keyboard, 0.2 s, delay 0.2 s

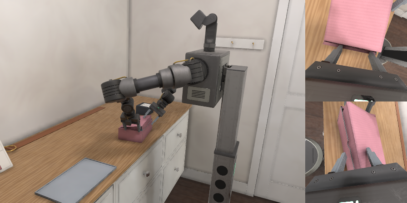R -4 607 1610, -61 72 -32, -79 -57 22, 60. L -103 617 1466, 11 90 42, 97 0 -26, 80. Base. Camera 708, 1 28 96, 100 -4 0

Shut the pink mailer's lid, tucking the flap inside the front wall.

R> f8 w1 l2 x1
